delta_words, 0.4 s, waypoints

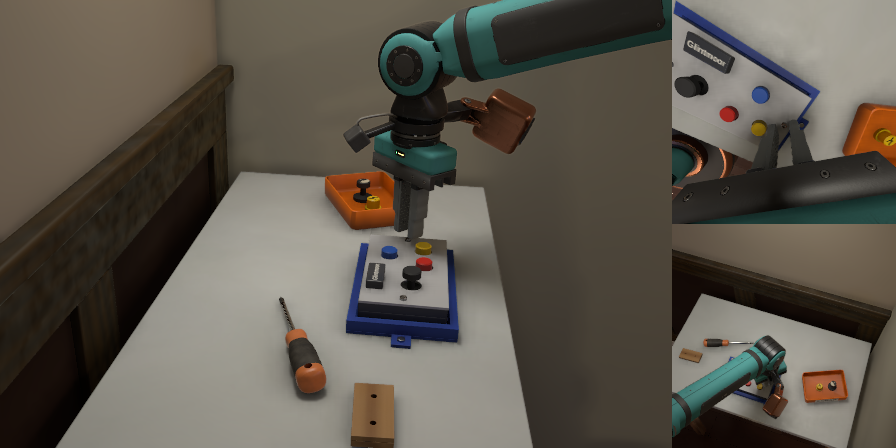R 109 408 889, 0 100 0, -60 0 80, 17. Camera 470, 1 42 91, 100 -3 0

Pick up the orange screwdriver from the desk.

R left 24 up 20 near 49 tipaway 7 ccw 13 tipright 3
